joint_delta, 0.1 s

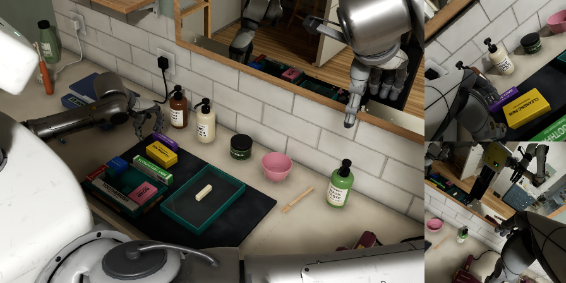R joints 78 65 -38 102 -109 96 -132, 614 -217 520, 0 0 -100, 100 0 0, 104, tips 9 -10 133, 25 112 135, 7 113 135, -11 113 131. L joints 13 45 -19 104 30 -66 31, 619 412 96, -1 -1 -100, -100 -2 1, 45, tips 14 -20 134, 26 -81 135, 7 -81 135, -11 -43 71. Torso joints 896. Base. Camera -30 -446 963, 56 51 -65, 68 -73 1

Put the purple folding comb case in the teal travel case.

R500501501501501500500500 L553490487410519537462501t500500500i500500500r500500499 B500500500
